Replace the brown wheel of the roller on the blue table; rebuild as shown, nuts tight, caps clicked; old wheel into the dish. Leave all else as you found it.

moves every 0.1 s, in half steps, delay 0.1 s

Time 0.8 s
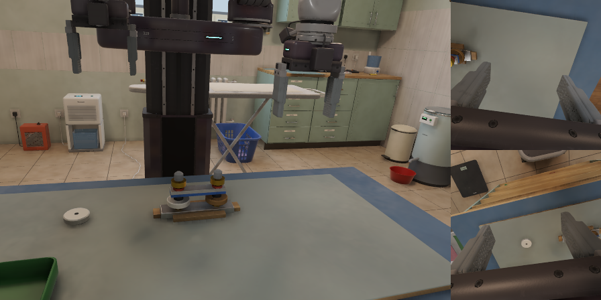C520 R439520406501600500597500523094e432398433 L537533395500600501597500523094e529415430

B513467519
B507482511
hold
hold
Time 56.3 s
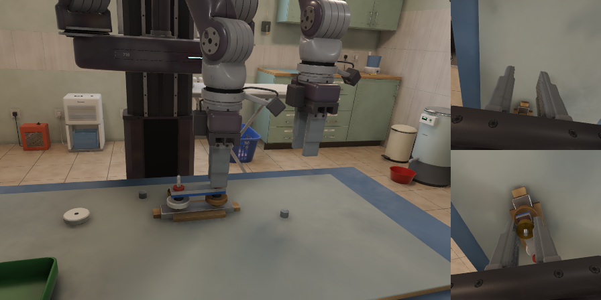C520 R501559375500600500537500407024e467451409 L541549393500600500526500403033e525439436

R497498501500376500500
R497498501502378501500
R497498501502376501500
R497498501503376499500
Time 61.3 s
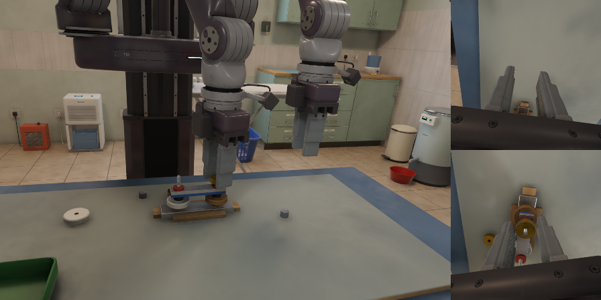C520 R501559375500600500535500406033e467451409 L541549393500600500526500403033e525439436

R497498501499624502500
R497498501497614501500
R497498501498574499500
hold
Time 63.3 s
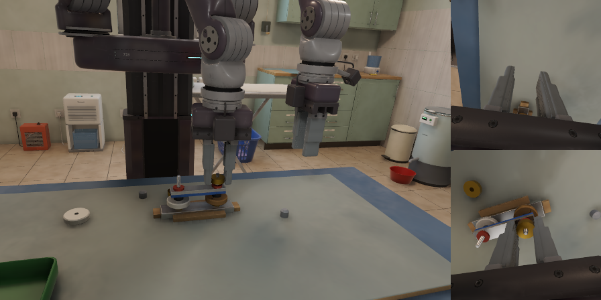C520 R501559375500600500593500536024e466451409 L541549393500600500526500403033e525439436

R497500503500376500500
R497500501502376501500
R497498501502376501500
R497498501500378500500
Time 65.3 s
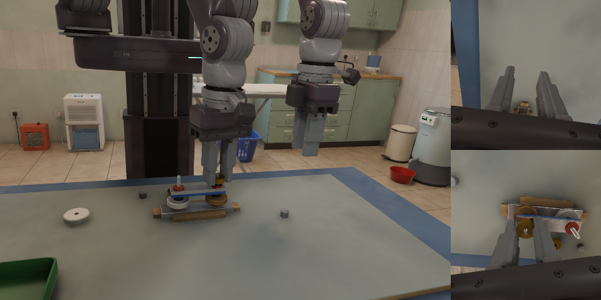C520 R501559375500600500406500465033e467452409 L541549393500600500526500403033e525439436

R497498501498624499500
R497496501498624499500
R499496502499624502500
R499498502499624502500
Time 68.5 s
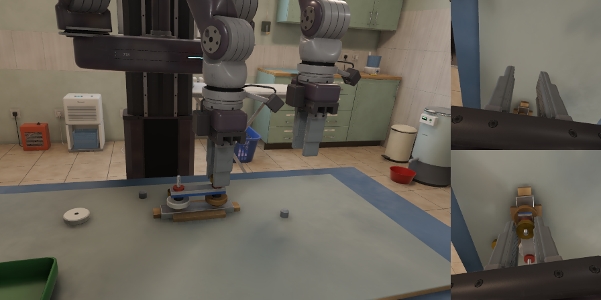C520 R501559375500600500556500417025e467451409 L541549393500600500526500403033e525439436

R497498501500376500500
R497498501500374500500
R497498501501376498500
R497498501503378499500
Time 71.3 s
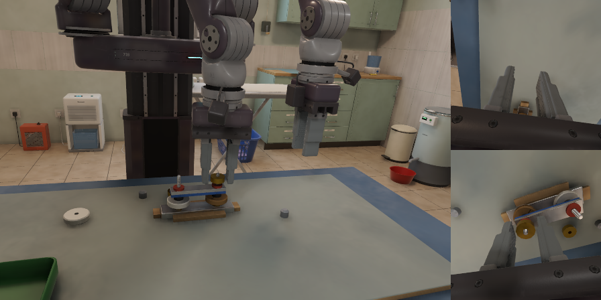C520 R501558375500600500400500510032e466451409 L541549393500600500526500403033e525439436

R499498502500624500500
R499498502499622502500
R497498501499624502500
R497498501497624501500
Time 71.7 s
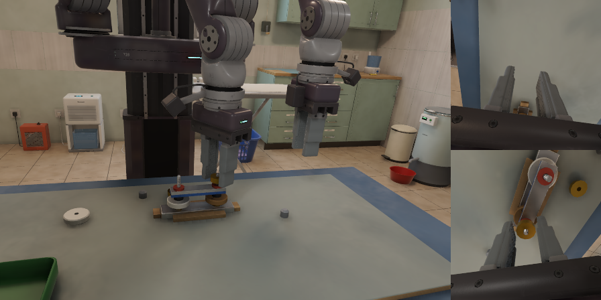C520 R501558375500600500445499584032e467451409 L541549393500600500526500403033e525439436

R497498501498624499500
R498498504500622500500
R497498501500622500500
R497500501500624500500
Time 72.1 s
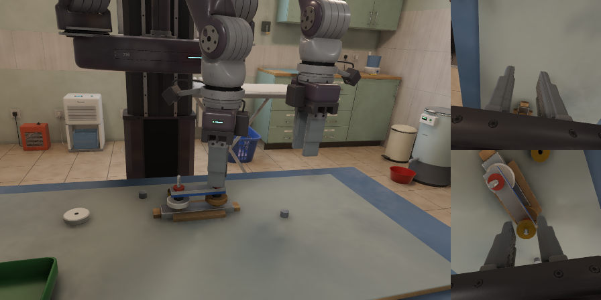C520 R501558375500600500531500595032e466451409 L541549393500600500526500403033e525439436

R497500501500624500500
R497498503500624500500
R499498502497622501500
R499498502499624502500
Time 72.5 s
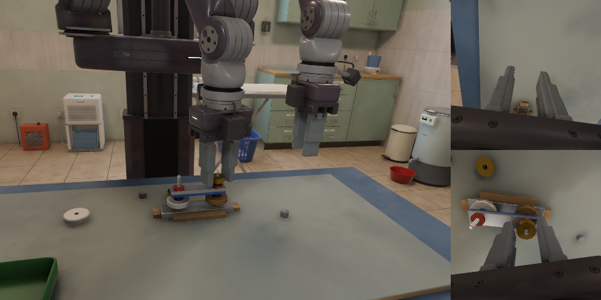C520 R501558375500600500594500535032e466451409 L541549393500600500526500403033e525439436

R497498501500624500500
R497498501498624499500
R497498501498624499500
R497498501500622500500
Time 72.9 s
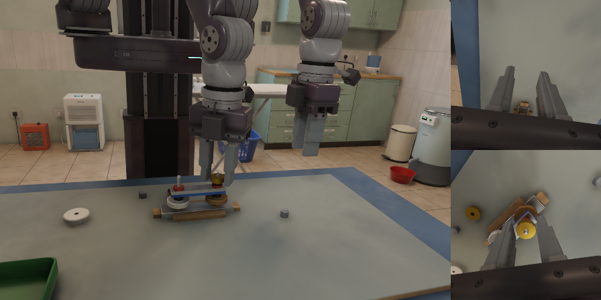C520 R501559375500600500586500449032e467451409 L541549393500600500526500403033e525439436

R497498501500624500500
R497498501499624502500
R499498502497616501500
R499498502498576499500
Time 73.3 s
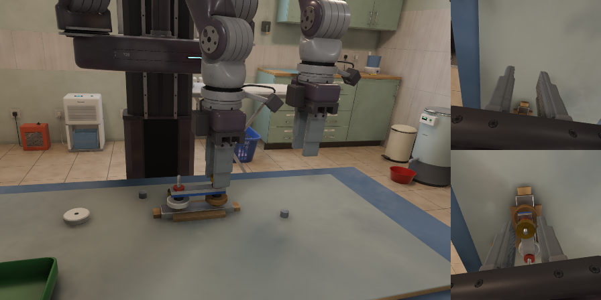C520 R501558375499600501515501401032e467451409 L541549393500600500526500403033e525439436

hold
R497498503500504500500
hold
R497498501
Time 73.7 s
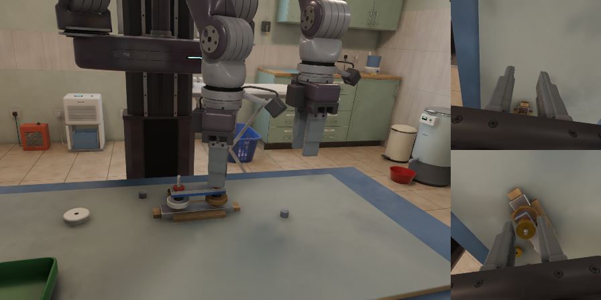C520 R501558375500600500492500400032e467451409 L541549393500600500526500403033e525439436

R497498501500490500489
R497498501500450500500
R497498501500406500500
R497498501501380498500
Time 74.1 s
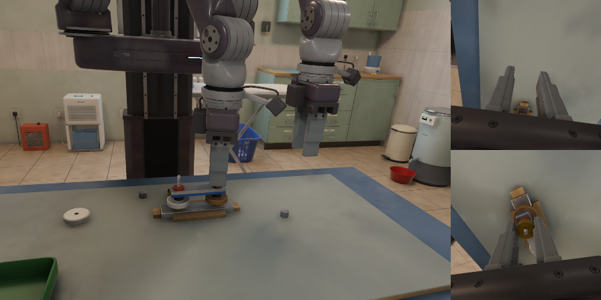C520 R501558375499600500526500403025e467451409 L541549393500600500526500403033e525439436

R497498501501376498496
R497498501500376500500
R497498501502378501500
R497498501502376501500
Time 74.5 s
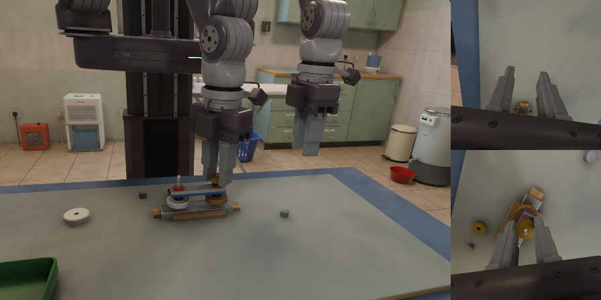C520 R501558375500600500591500460025e467451409 L541549393500600500526500403033e525439436

R497498501503376499500
R497498503501376498500
R497498503500376500500
R497498503500374500500
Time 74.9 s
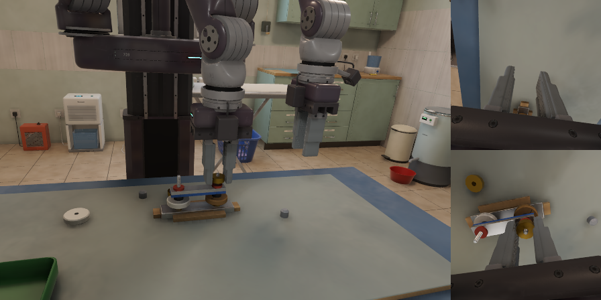C520 R501558375500600500589500546024e466451409 L542549393500600500526500403033e525439436

R497498503500376500500
R497498503500376500500
R497498501502376501500
R496498500502376501500
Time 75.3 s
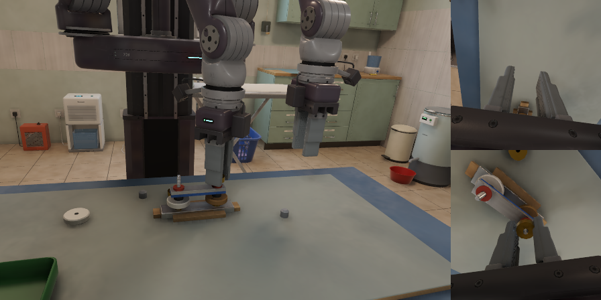C520 R501558375500600500519500598024e467451409 L541549393500600500526500403033e525439436

R495498502501378498500
R495498502501376498500
R496498500500376500500
R497498501500376500500
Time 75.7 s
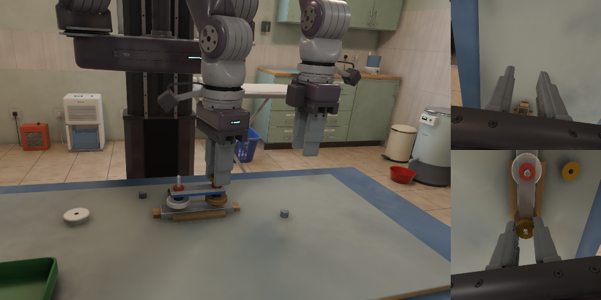C520 R501558375500600500435500576024e466451409 L542549393500600500526500403033e525439436

R497498501500376500500
R497498501500376500500
R497498501500376500500
R497498501500376500500
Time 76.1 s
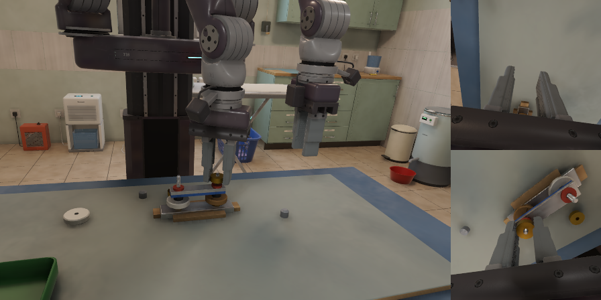C520 R501558375500600500400500498024e466451409 L541549393500600500526500403033e525439436

R497498501500384500500
R497494501500426500500
R497492501
hold
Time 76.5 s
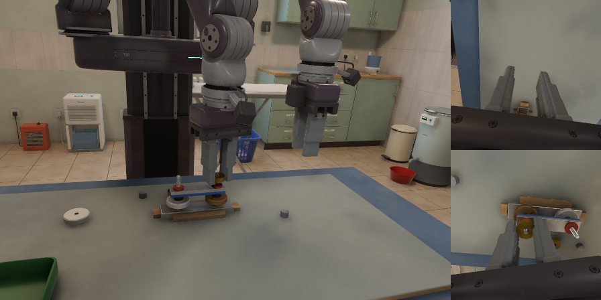C520 R501558375500600500417500445024e466451409 L541549393500600500526500403033e525439436

hold
hold
R499488502
R499478502
R497474501
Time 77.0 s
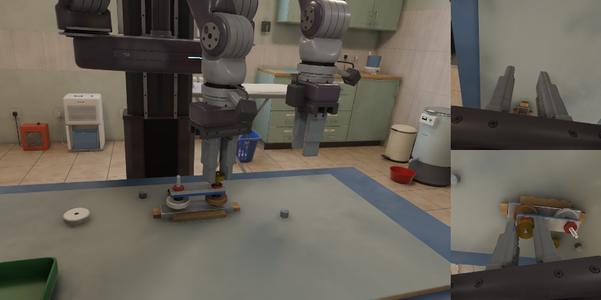C520 R501556375500600500416500445024e466449410 L541549392500600500526500403033e525439436

R497476501
R497484501
hold
hold
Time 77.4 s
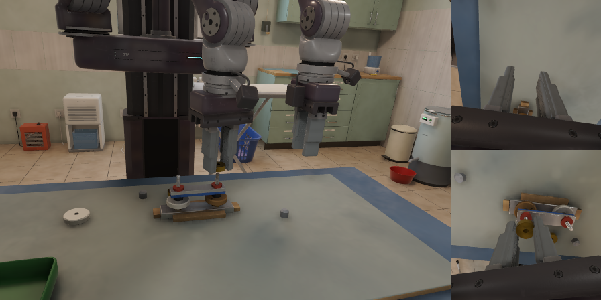C520 R501553375500600500416500445024e465447410 L541549393500600500526500403033e525439436

hold
R493486501500546500500
R481476503500594500500
R456480505500618500500
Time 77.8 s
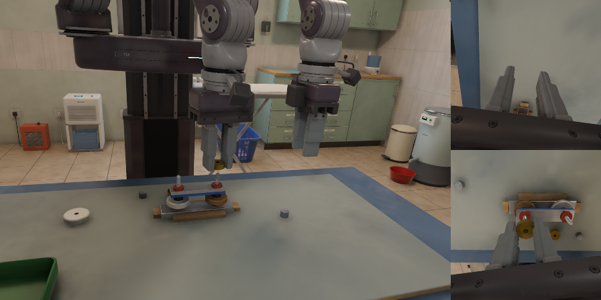C520 R500550375500600500403500475024e464445411 L542549393500600500526500403033e525439436

R433494509500620500500
R420502509500620500500
R415506510499620502500 L494498499
R414508509499618502500 L479498493
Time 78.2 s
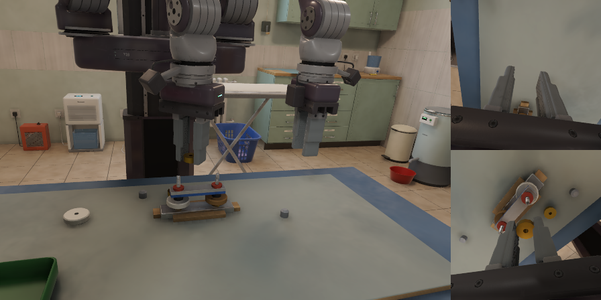C520 R485550377501600500418500557024e457439410 L541549392500600500526500403033e525439436

R411508510499618502500 L458500486
R411508510499620502500 L431502477
R414510509499618502500 L413504470
R418522509499618502500 L402504465
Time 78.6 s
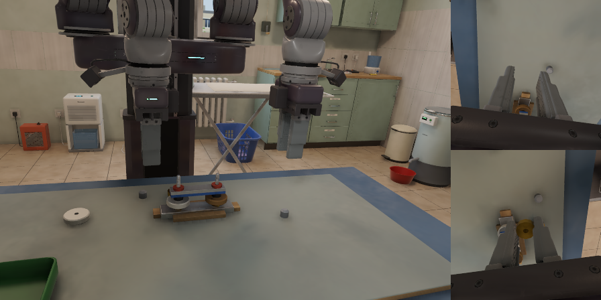C520 R467552378500600499490501599024e448435408 L529550388500600500526500403033e518440433

R423536508502620501500 L400504464
R438552508502618501500 L401504462
R454562506499618502500 L400506464
R473562506498618504500 L404504466
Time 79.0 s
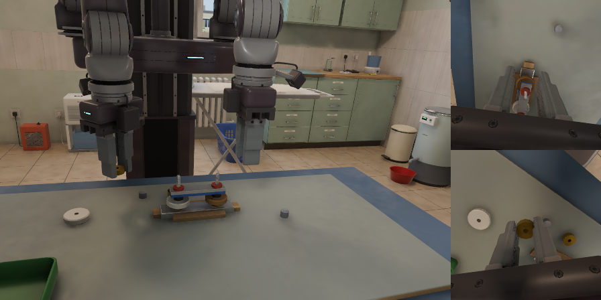C520 R454563380500600500569500572024e443441403 L508551380501600500526500403033e507443428

R488552503499610502500 L411504469
R497538503498570499500 L430504477
R498524504498528499500 L451502483
R499510502 L473498491
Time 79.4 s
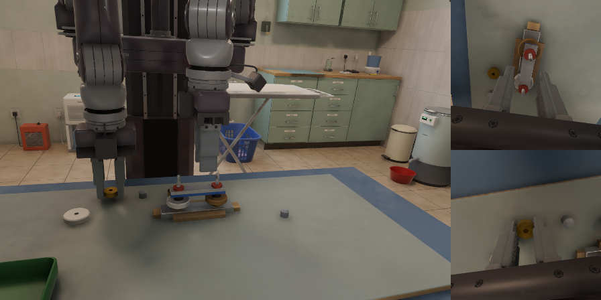C520 R452572380500600500596500526024e443448400 L493552375501600500526500403033e499446425

hold
hold
hold
R501498503
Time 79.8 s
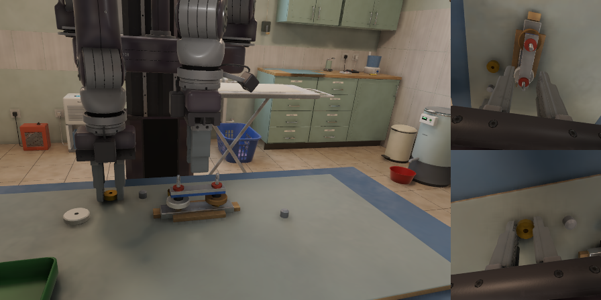C520 R452572380500600500596500526024e443449400 L492552374500600500526500403033e498446424

hold
R503498503 L501500503
hold
hold
L501498503
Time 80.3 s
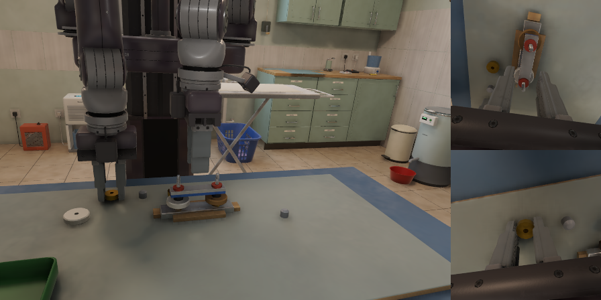C520 R452572380500600500596500527024e443449400 L492552374500600500526500403033e498446424

hold
R499498502500500500513 L502500501
L502516501500498500500
L502534501500496500500
L501548503
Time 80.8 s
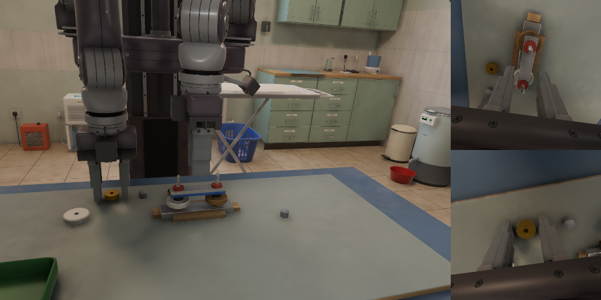C520 R452572380500600500596500527037e443449400 L492556374500600500527500404033e499449423

R502496501 L501550503500498500500
R501482503 L499544502
R499462502 L499530502
R499442502 L499516502
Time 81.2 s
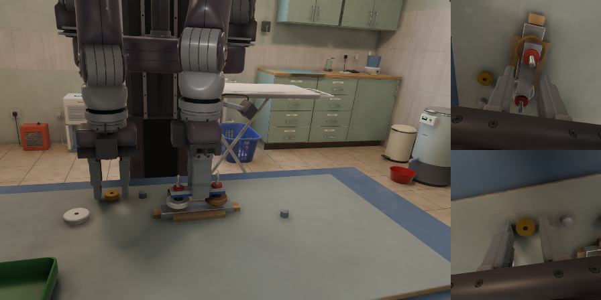C520 R452569380500600500596500527037e443446401 L492565374500600501528501404033e498456420

R499432502
R501440503
R501456503
R502478501
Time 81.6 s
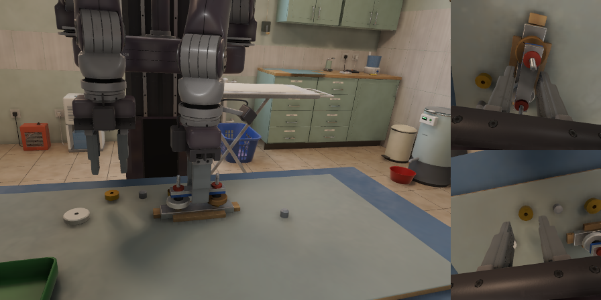C520 R452557380500600499596500527037e441436406 L492566374500600500528500404033e498456420

R500492500
hold
hold
L501498503500500500467
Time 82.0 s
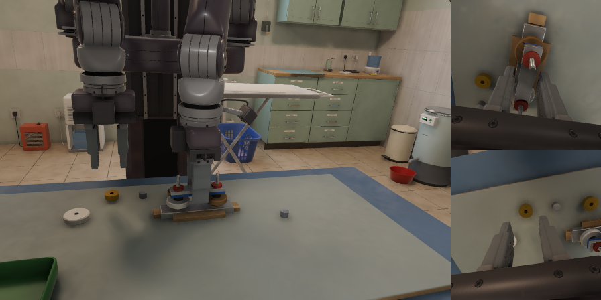C520 R452556380500600500596500527037e440435406 L492566374500600500528500404033e498456420

hold
hold
L499498502
L499496502
L499486502
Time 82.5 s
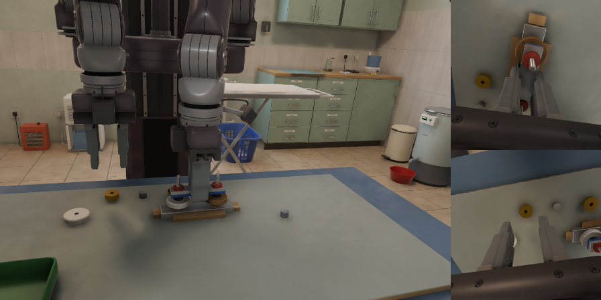C520 R452556380500600500596500527037e440435406 L492566374500600501528500404019e498456420

L501472503
L501464503
L499460502
L499462502
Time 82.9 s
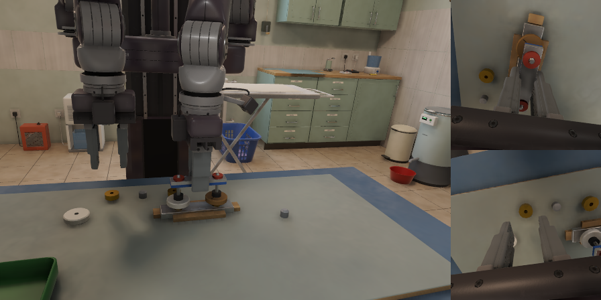C520 R452556380500600500596500527037e440435406 L492559374500600500528500404019e498451422

L499466502
L501478503
hold
hold
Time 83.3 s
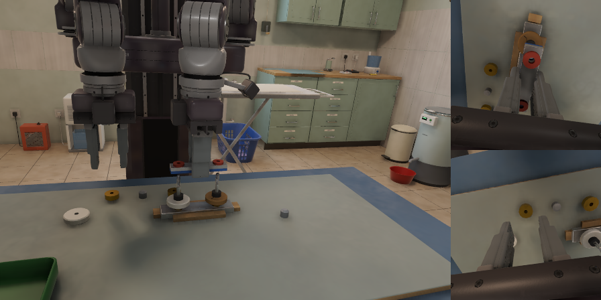C520 R452556380500600500596500527037e440435406 L492555374500600501528501404019e499448423

hold
R501498503500500500491 L516498504
R504496502 L535498509
R522488500 L558496512
R544480499 L575496517
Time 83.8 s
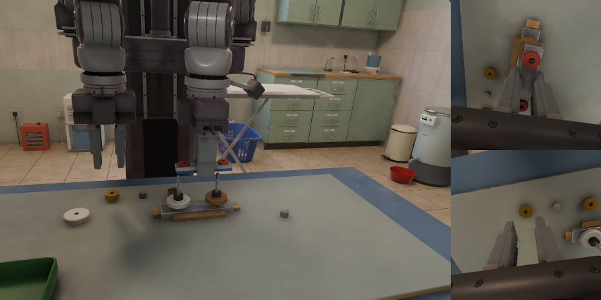C520 R453556380500600500596500527028e441435406 L497555375500600500528500404019e502447424

R571468496 L585496519
R592460493 L590496519
R602456491 L590494519
R602456491500500500500 L590496519
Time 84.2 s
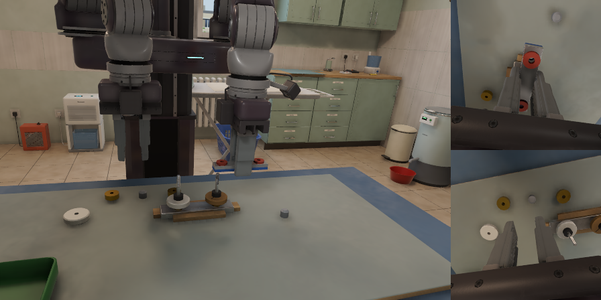C520 R469549378500600500596500527028e449433410 L515554378499600500528501404019e513445425

R603454492 L584496518
R603456492 L575496517
R601474493 L559496514
R593500492 L542496509
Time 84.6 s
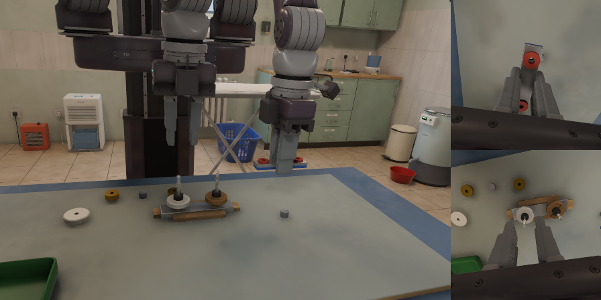C520 R490540376499600500596501527028e459435413 L532554381499600500528501404019e521445427

R561548495 L520498504
R524588499 L504498502
R502600501
R496590500
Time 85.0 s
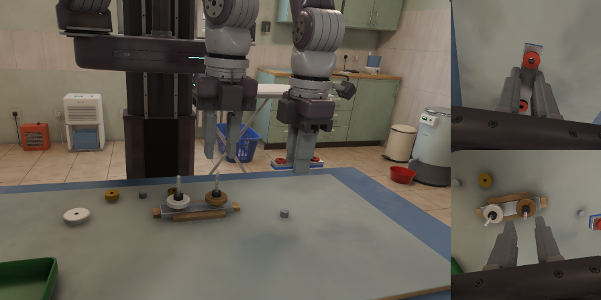C520 R502552375499600501596501527028e466449410 L536554382500600500528500404019e523445427

R496566500
R497546501
R497522501
hold
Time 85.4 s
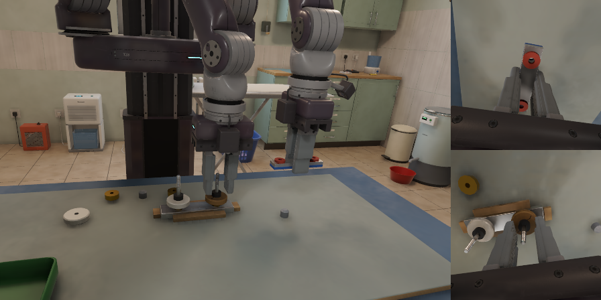C520 R502565375499600500596501527028e468457408 L536554382500600500528501404019e523445427

hold
hold
hold
R496498500
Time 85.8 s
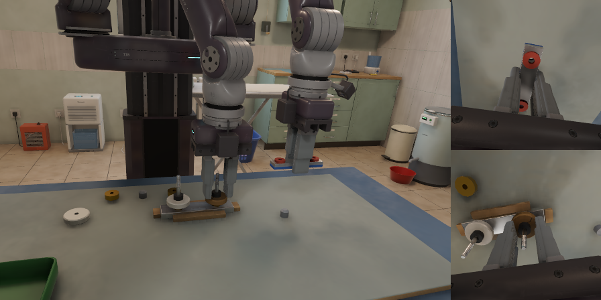C520 R501565375500600500596500527028e468457408 L536554382500600501528501404019e523445427

R494498499 L495498502
hold
hold
hold
